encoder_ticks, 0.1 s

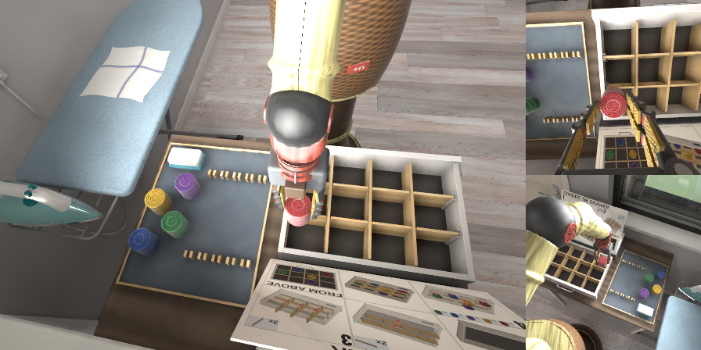R joints 27 27 38 83 0 31 -4, 546 -268 167, 0 -1 -100, 39 92 0, 54. Torso joints 415. Camera 773 -332 728, -49 1 -87, 22 97 -11
2360,2360,2481,2995,2046,2396,2000,54,415

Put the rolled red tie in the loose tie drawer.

2305,2326,2500,3038,2055,2372,2048,49,415
